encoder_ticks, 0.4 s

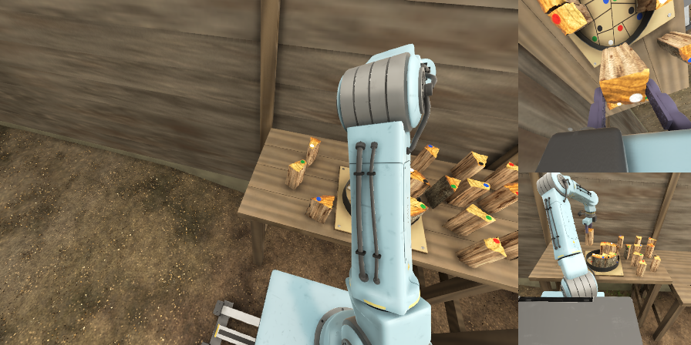R joints -30 41 -51 89 12 78 61, 605 -12 260, 0 0 -100, -93 37 0, 50. Torso joints 532. Base. Camera 13 205 732, 59 17 -79, 27 -96 0
1706,2516,1463,3063,2185,2939,2742,50,532,0,0,2048

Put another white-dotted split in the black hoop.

1741,2530,1468,3036,2183,2952,2731,40,532,0,0,2048
